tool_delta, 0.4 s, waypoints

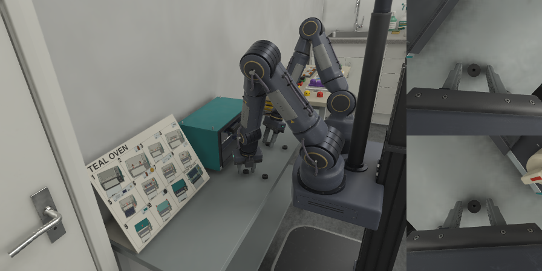R 259 681 1223, -31 94 -14, -40 0 92, 44. L 122 680 998, -2 94 35, 100 0 6, 45. Base. Camera 667, -4 45 89, 100 9 0

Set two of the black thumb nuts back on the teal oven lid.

R500500500500500499463 L500500500499499500460 B500500500
